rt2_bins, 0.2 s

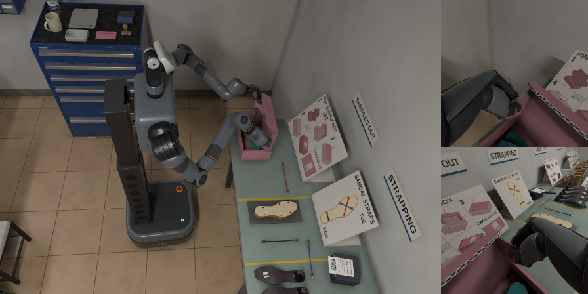R 602 -40 198, 60 32 -74, 34 -93 -12, 0, tips 17 39 123, 24 55 124, 6 53 123, -14 43 56. L 624 227 199, 55 -40 -73, -48 -87 11, 0, tips 18 -38 123, 24 -55 126, 6 -53 124, -13 -50 120. Base. Camera 79 -969 1543, 16 55 -82, 98 -16 9

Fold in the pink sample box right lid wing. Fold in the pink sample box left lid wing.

0 120 135 123 133 116 110 255 129 128 128 128 128 128 128 129 129 128 128 128 119 123 123 121 118 144 255 128 128 128 128 128 128 128 128 128 128 128 128 128 128 128
